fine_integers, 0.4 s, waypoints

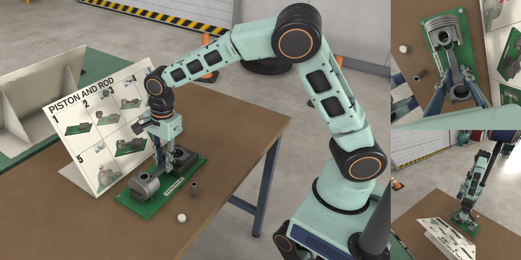R 494 218 64, 0 3 -100, 100 6 0, 26. Base. Camera -30 717 728, 50 -62 -60, -78 -63 1
49440,21834,6354,-21376,-22806,-336,2558,0,0,0

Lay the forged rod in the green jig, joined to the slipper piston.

49256,22790,6472,-21376,-22806,-336,0,0,2,1
